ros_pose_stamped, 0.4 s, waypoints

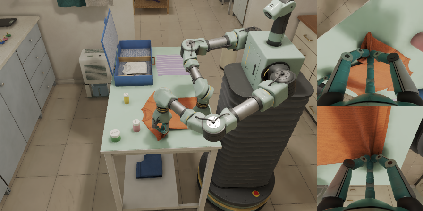R 357 125 858, 0 -1 -100, -87 49 -1, 1, tips 0 -9 148, 8 6 148, -6 4 148. L 563 169 880, 3 -4 -100, 100 4 2, 1, tips 0 8 144, 10 -5 145, -7 -2 144. Base. Camera 601 1084 1855, -2 -75 -66, -100 3 -1
right_pose: {position: {x: 0.3573, y: 0.1251, z: 0.8578}, orientation: {x: 0.506, y: -0.862, z: 0.005, w: 0.002}}
right_gripper: {position: 0.0014}
right_thumb: {thumb_x: 0.0000, thumb_y: -0.0087, thumb_z: 0.1477}
right_index: {index_x: 0.0084, index_y: 0.0058, index_z: 0.1483}
right_middle: {middle_x: -0.0063, middle_y: 0.0036, middle_z: 0.1476}
left_pose: {position: {x: 0.5630, y: 0.1693, z: 0.8803}, orientation: {x: 0.691, y: 0.722, z: -0.005, w: 0.022}}
left_gripper: {position: 0.0012}
left_thumb: {thumb_x: 0.0000, thumb_y: 0.0075, thumb_z: 0.1445}
left_index: {index_x: 0.0100, index_y: -0.0051, index_z: 0.1450}
left_middle: {middle_x: -0.0067, middle_y: -0.0024, middle_z: 0.1437}
base: {forward: 0.0000, left: 0.0000, turn_left: 0.000}

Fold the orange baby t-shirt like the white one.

right_pose: {position: {x: 0.3587, y: 0.1233, z: 0.8556}, orientation: {x: 0.506, y: -0.863, z: 0.003, w: 0.001}}
right_gripper: {position: 0.0003}
right_thumb: {thumb_x: 0.0000, thumb_y: 0.0006, thumb_z: 0.1445}
right_index: {index_x: -0.0018, index_y: -0.0006, index_z: 0.1431}
right_middle: {middle_x: 0.0032, middle_y: -0.0022, middle_z: 0.1427}
left_pose: {position: {x: 0.5632, y: 0.1692, z: 0.8805}, orientation: {x: 0.691, y: 0.722, z: -0.005, w: 0.022}}
left_gripper: {position: 0.0000}
left_thumb: {thumb_x: 0.0000, thumb_y: 0.0039, thumb_z: 0.1426}
left_index: {index_x: 0.0022, index_y: -0.0019, index_z: 0.1410}
left_middle: {middle_x: -0.0022, middle_y: -0.0011, middle_z: 0.1417}
base: {forward: -0.0001, left: 0.0001, turn_left: 0.000}
